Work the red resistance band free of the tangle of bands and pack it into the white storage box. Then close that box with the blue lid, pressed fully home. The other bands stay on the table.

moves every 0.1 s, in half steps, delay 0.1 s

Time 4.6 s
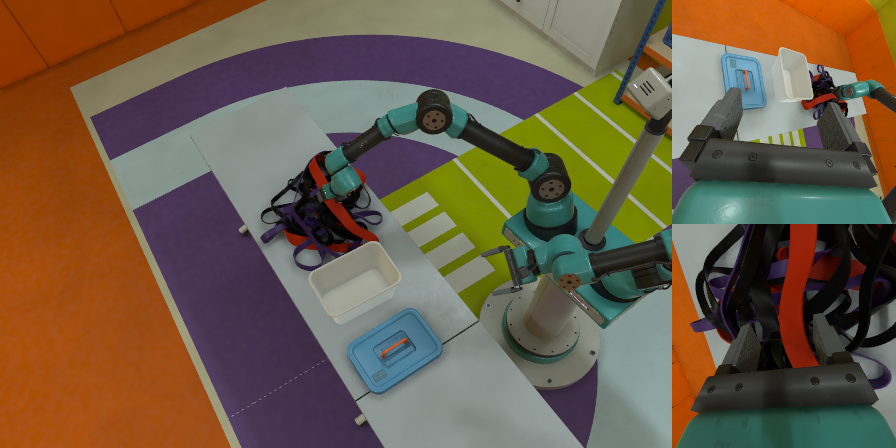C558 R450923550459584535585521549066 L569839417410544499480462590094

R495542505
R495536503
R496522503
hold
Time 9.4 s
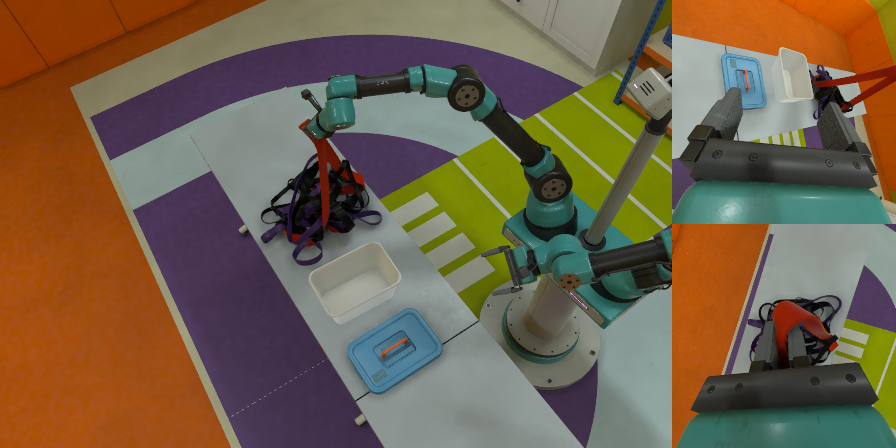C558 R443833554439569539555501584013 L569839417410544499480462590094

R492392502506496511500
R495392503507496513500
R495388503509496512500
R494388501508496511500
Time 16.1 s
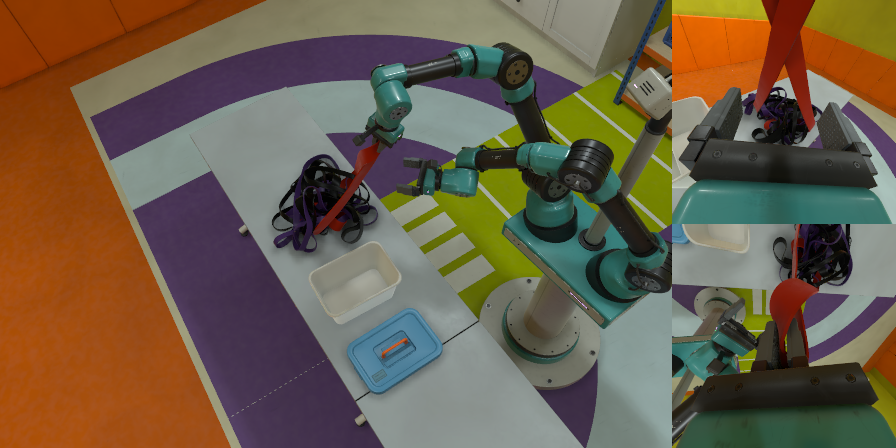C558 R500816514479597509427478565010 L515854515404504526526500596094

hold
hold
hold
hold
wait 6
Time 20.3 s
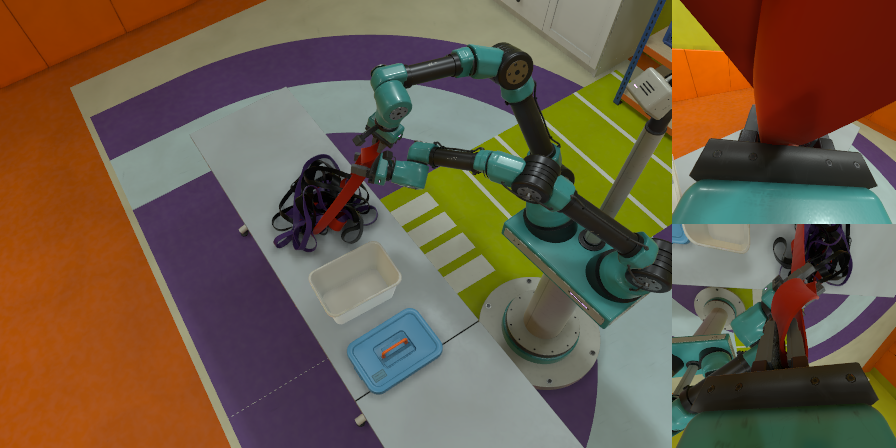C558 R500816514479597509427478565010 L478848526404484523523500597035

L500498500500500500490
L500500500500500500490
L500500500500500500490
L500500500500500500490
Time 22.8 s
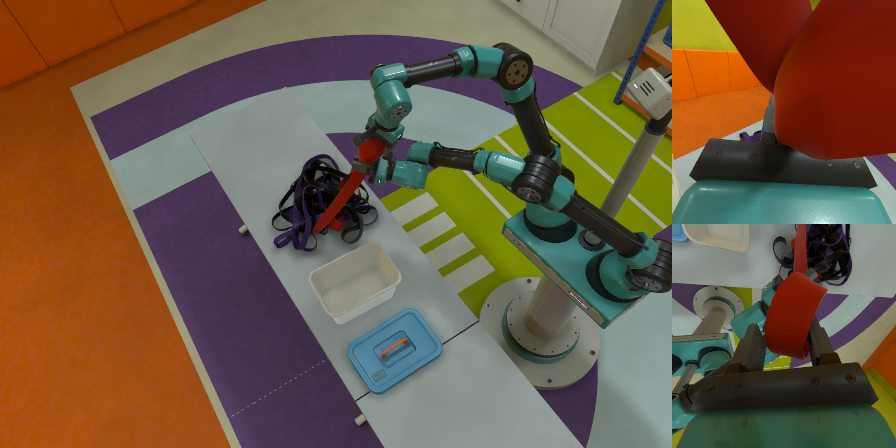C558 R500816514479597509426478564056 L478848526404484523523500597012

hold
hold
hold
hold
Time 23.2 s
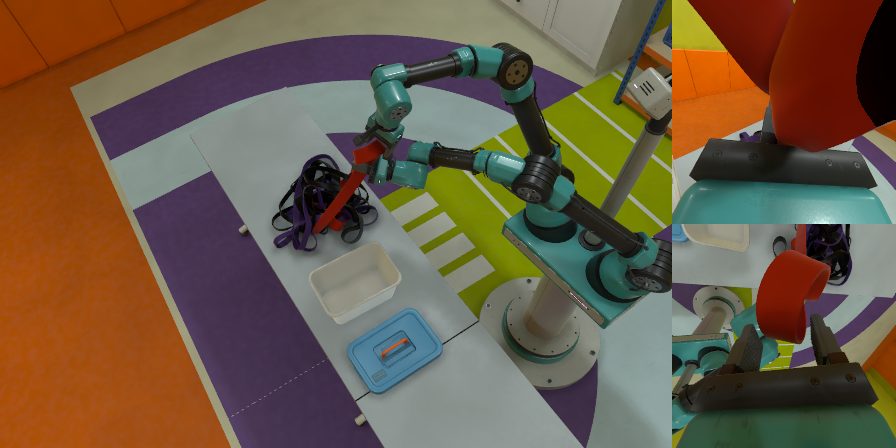C558 R500816514479597509426478564060 L478848526404484523523500597012

hold
R500488500
R500470500
R500452500
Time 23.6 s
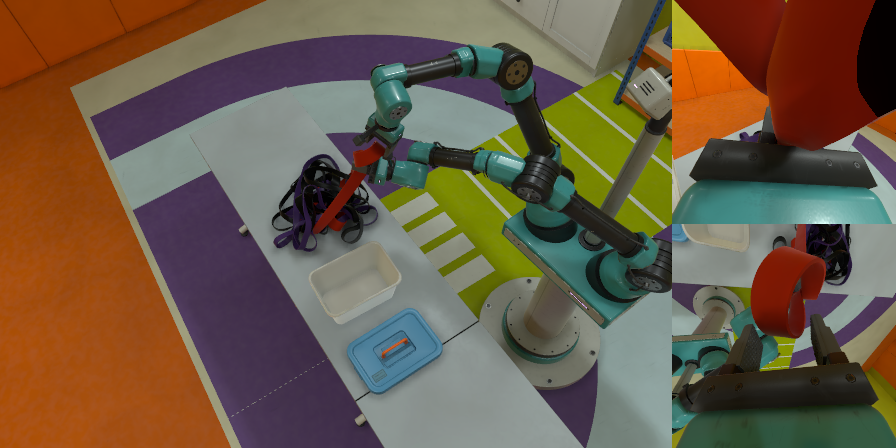C558 R500815514479597509426478564060 L478848526404484523523500597012

R500442500
R500442500
R500448500
R495464503498506502500 L509504492500498498500
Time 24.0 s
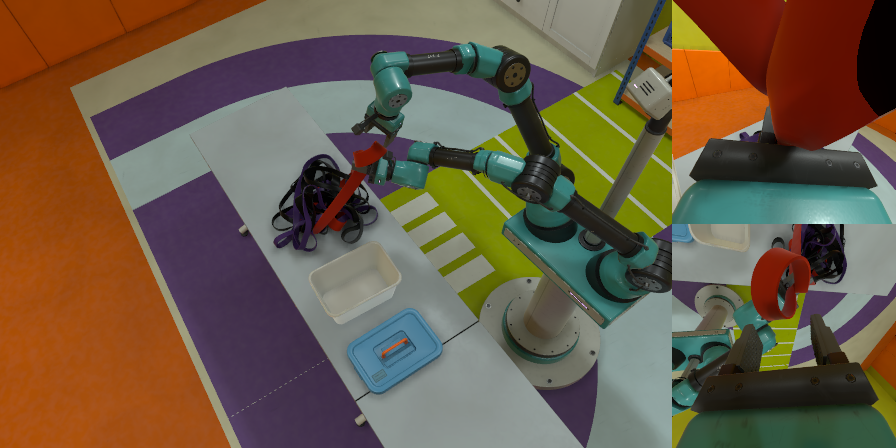C558 R500803514479597509426478564060 L478848526404484523523500597012

R484486510497514505500 L520512479498498492500
R473500518495522505500 L532522465498498488500
R466502523493530507500 L541530453497496484500
R463502526494534509500 L549536449496494480500
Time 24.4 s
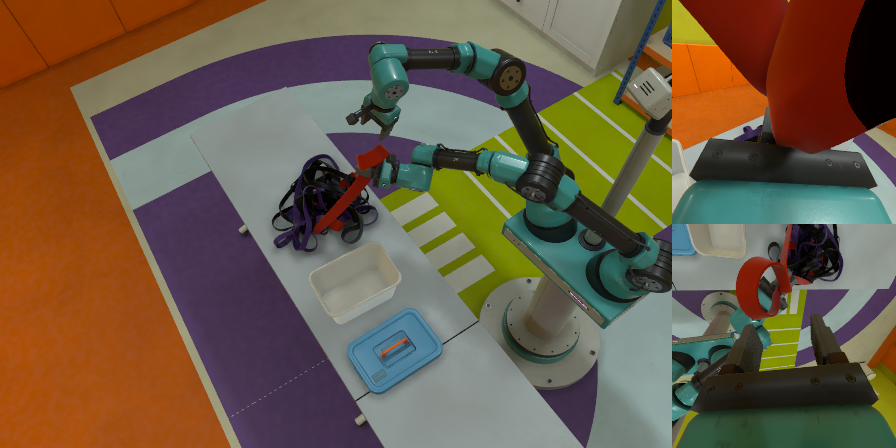C558 R497799516477597509434478572060 L482851522403489522522500598012

R460502525494534509500 L550536447496494480500
R460504525492534510500 L550536445496494480500
R461502527492534510500 L550536447496496478500
R461502527494534509500 L552536446496496478500
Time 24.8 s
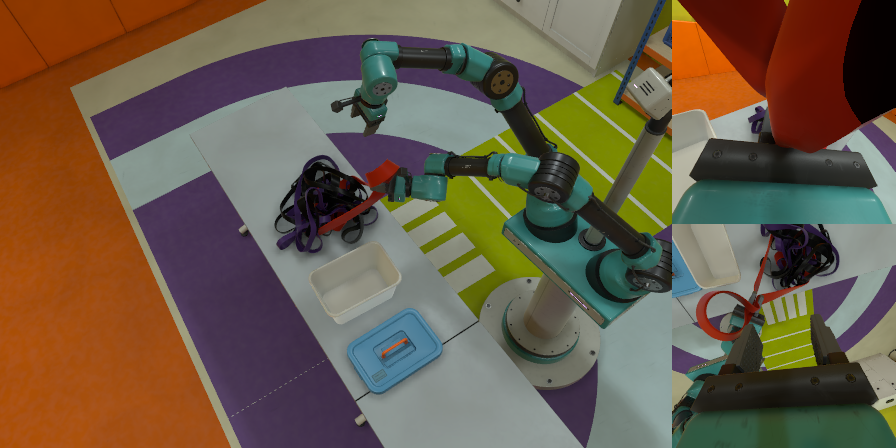C558 R488800522473596510456479587060 L493859510402502517517499598012

R461502527494536509500 L552536446496494478500
R461500527494534509500 L548532453496496480500
R459504527493534507500 L537526462497496484500
R463504526492534510500 L523516475498498488500
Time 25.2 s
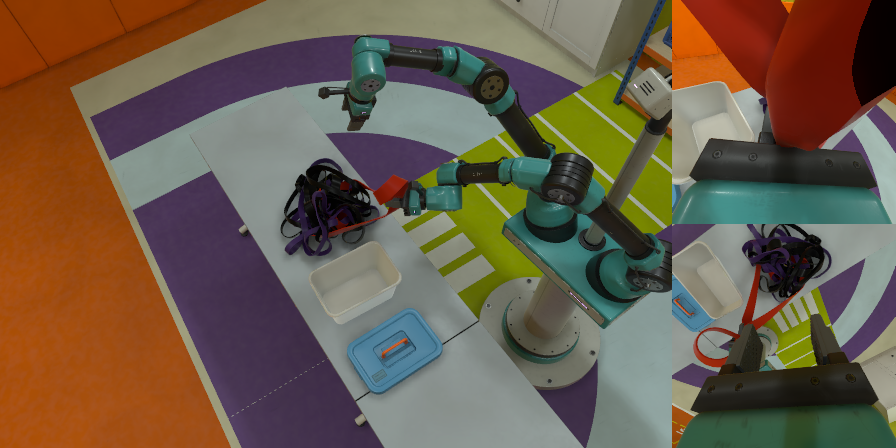C558 R479800528469594513483481597060 L504867499402516514514500599012

R463504526492534510500 L512506489
R464506526494534509500 L505500497
R464510524494536509500
R468510523492536510500
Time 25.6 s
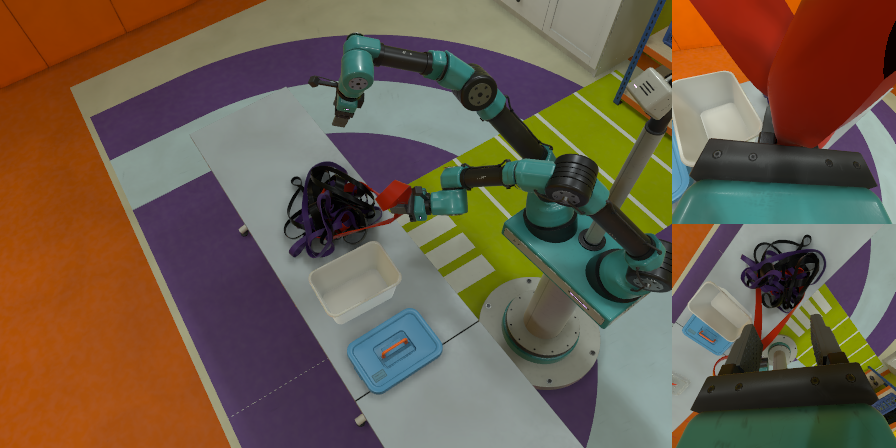C558 R471801534467593516510487599060 L506870496403520512512500599012

R470514521493534507500
R470516521493534507500
R470518521494534509500
R470522523494530509520
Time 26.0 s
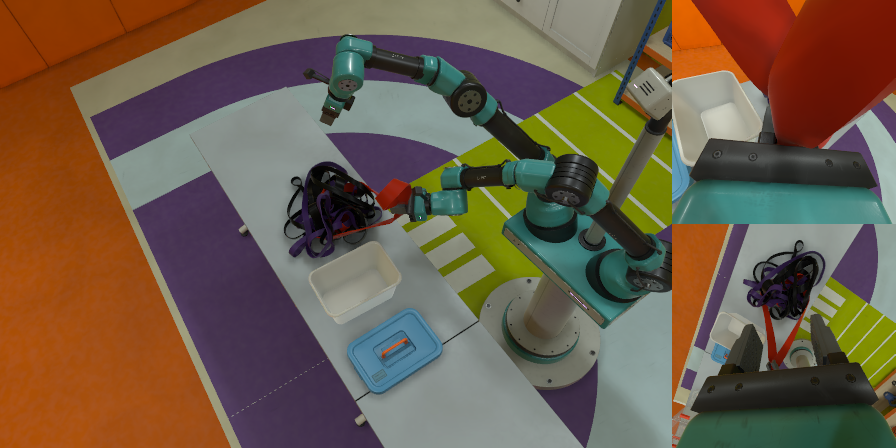C558 R464804539466592520537494593060 L507870496403520512512500599012

R468530523495524507500
R461550527497516507500
R455570530499504506500
R457586529501496504500
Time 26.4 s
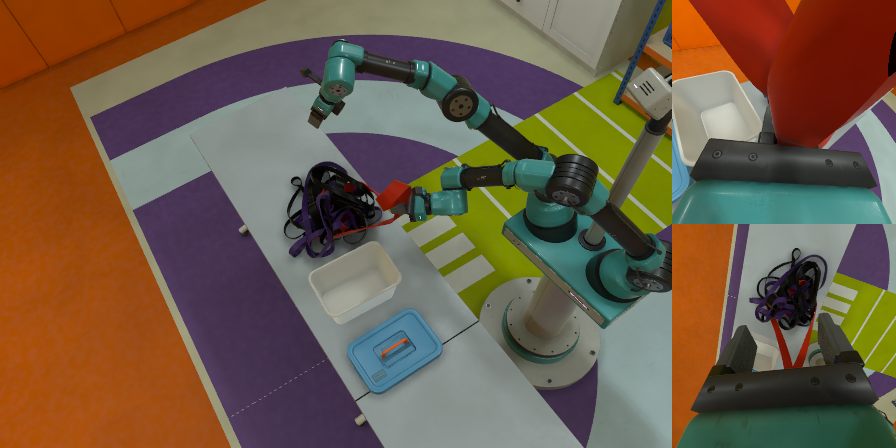C558 R456811544464590523553500584080 L507870496403520512512500599012

R466596523502494502500
R473600520502494502500
R477600517501496504500
R479602515501496504500
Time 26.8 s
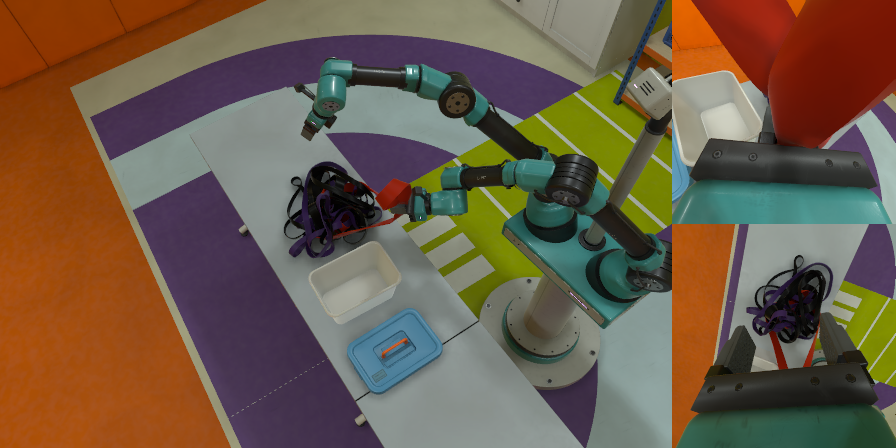C558 R448832550462590523551500586080 L507870496403520512512500599012

R480602514501494504500
R479602515500494502500
R479604517500496502500
R479602515503496504500
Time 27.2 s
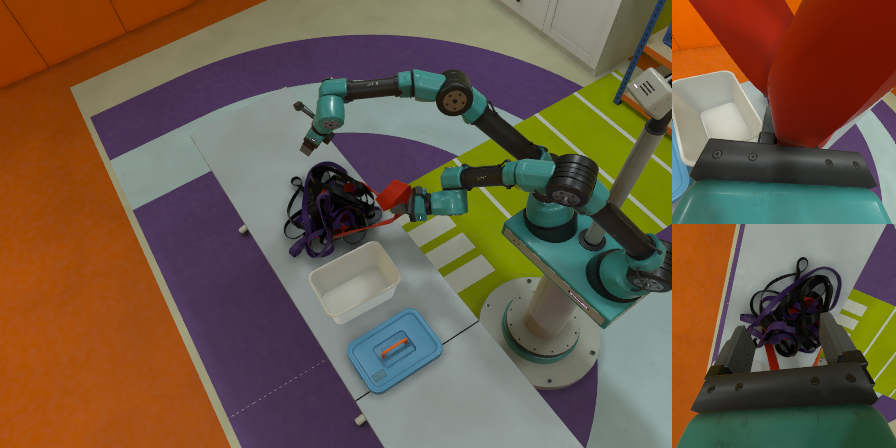C558 R443855554459589522548500588080 L507870496403520512512500599012

R479598517503496504500
R479602515500494502500
R479600517500494502500
R482588514501496504500
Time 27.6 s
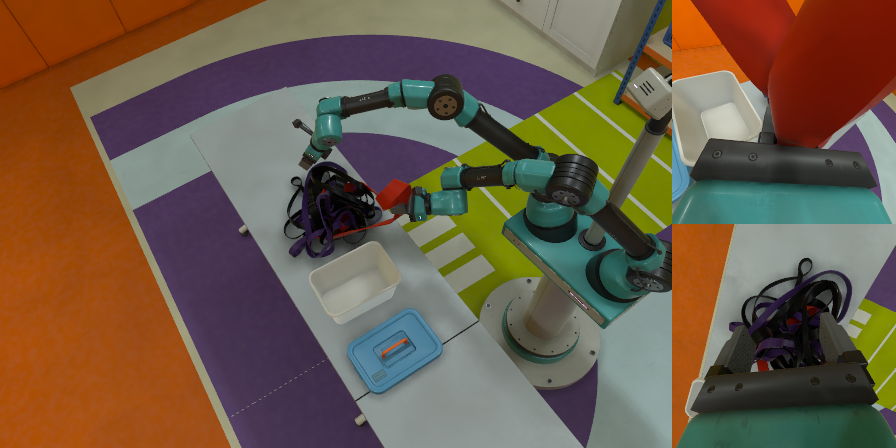C558 R439878557457587521545500590080 L507870496403520512512500599012

R486568511
R491538506500498502500
R496516501
hold
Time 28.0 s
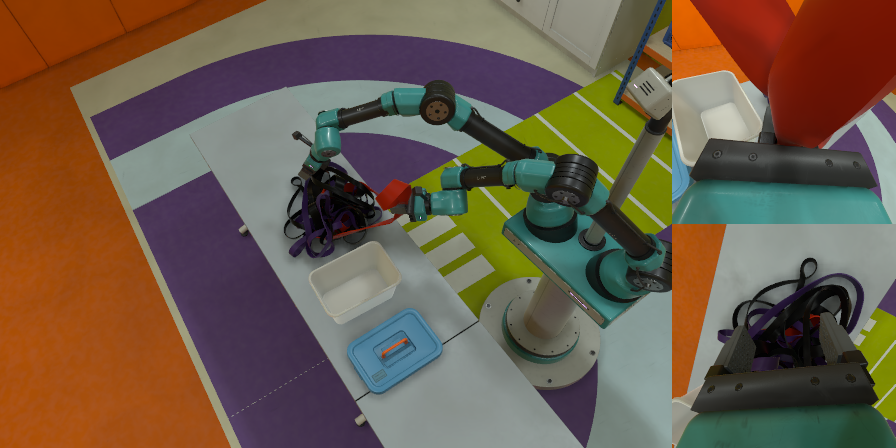C558 R435893559455587521542501591080 L506870496403520512512500599012

hold
hold
R492520502500500498490
R484542501
R474566501
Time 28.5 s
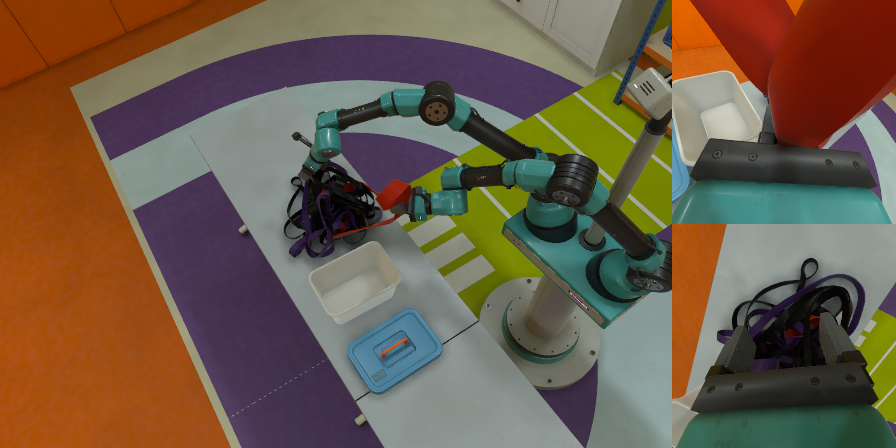C558 R435895559455587520542501591075 L507870496403520512512500599012

R465578501500498498500
R465590501
R469584500500498498500
R478570501
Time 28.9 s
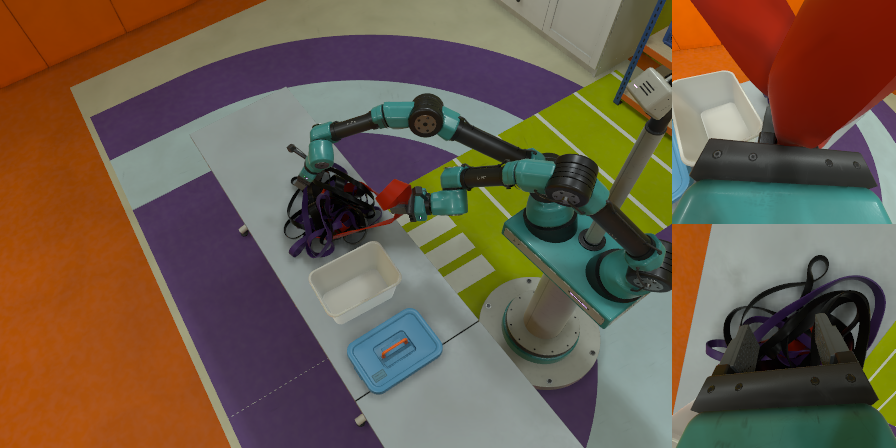C558 R428912560456588520541500591070 L507870496403520512512500599012

R486558501
R492550500500500500500
R496548499
R498546498
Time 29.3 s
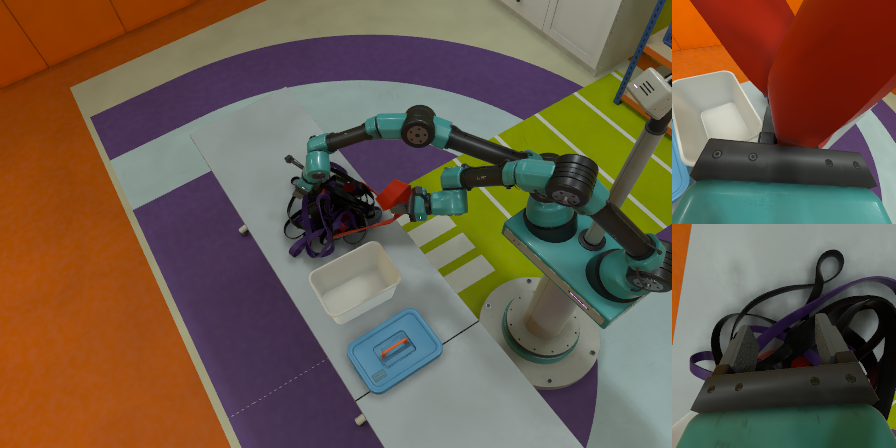C558 R424926560457588519541500591070 L507870496403520512512500599012

R498546500
R500550500
R500546500
R500542500
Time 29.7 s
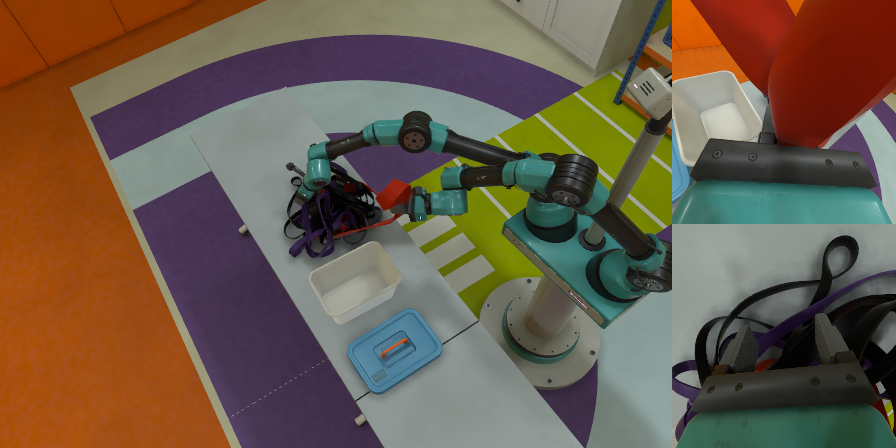C558 R424936560457588519541500591070 L507870496403520512512500599012

R500536500
R502522500
R502510500
R500502502
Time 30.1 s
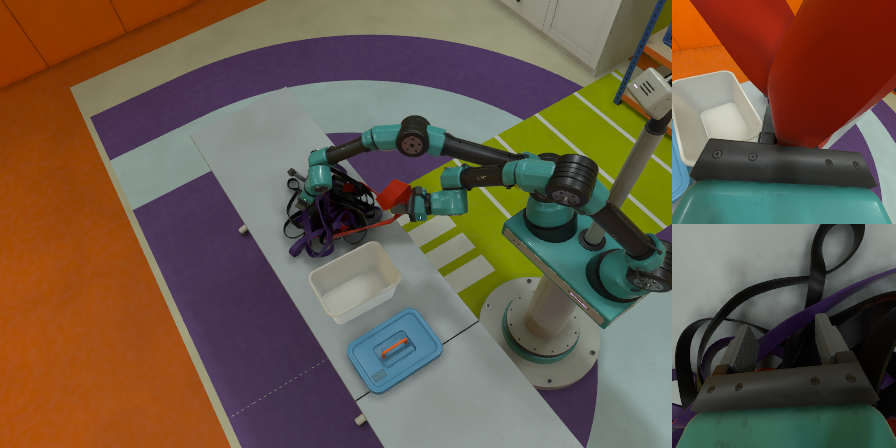C558 R424944560457588519541500591070 L507870496403520512512500599012

hold
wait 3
R500504500
R500506500
hold
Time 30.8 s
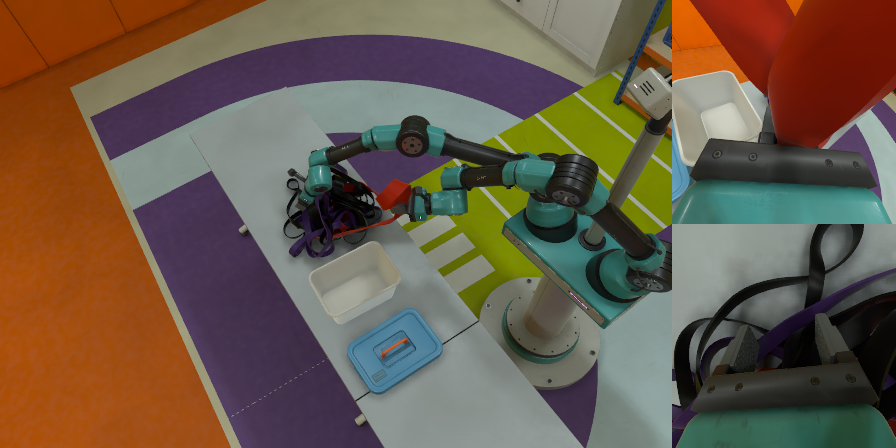C558 R424944560457588519541500591070 L507870496403520512512500599012

R500506502
R500508502
hold
R500506500
hold
R500508500
